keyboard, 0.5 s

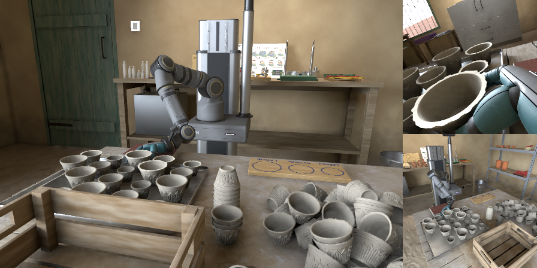R -220 343 941, -32 41 -86, -94 0 35, 81, tips 13 -8 104, 18 87 105, 3 87 105. Base. Camera 379, 0 25 97, 100 0 0

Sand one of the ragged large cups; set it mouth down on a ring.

> s1 x5 thumb 0 5 0 index 0 -4 0 middle 0 -3 -1
